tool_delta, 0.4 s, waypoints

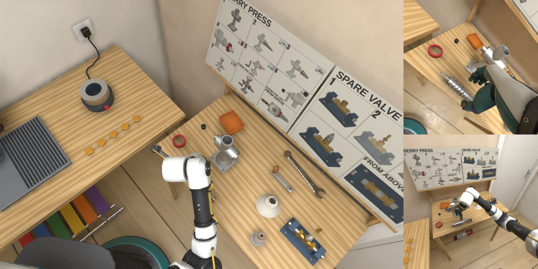R -46 980 349, -12 99 -12, 63 17 76, 54, tips 16 17 125, 21 84 126, 4 87 125, -12 89 122, -27 88 110. Base. Camera 1968, 0 89 46, 100 0 0

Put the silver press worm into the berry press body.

R482539518505502518514t499488500i500504499m500501500r500500500l499503499 B500500500
